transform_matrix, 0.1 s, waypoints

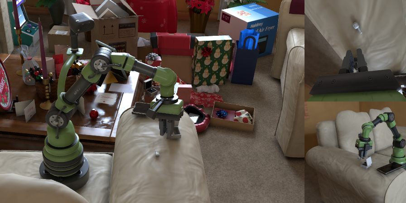R 354 -70 55, 5 -21 -98, -94 33 -12, 13. Camera 251 -1113 840, 4 84 -54, 100 -2 5
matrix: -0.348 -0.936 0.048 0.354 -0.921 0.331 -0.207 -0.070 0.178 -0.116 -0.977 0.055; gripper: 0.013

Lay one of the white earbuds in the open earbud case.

matrix: 0.030 -0.998 0.051 0.368 -0.934 -0.046 -0.353 -0.052 0.355 -0.037 -0.934 0.055; gripper: 0.009
